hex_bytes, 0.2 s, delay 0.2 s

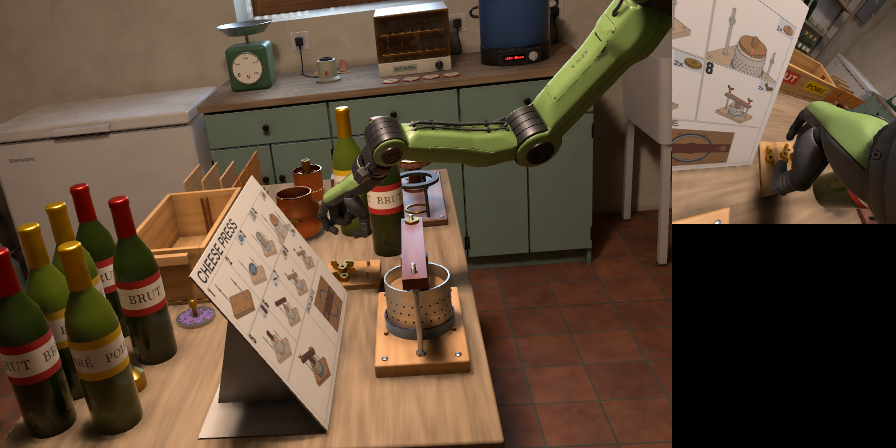R -44 528 1253, 1 100 1, -80 0 60, 22, tips 17 21 107, 17 72 108, 6 43 74, -10 40 66. Base. Camera 1408, -5 37 93, 99 12 0

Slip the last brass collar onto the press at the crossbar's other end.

6C99439137F88018D8C4E800800800800800800800800800800800800800800800
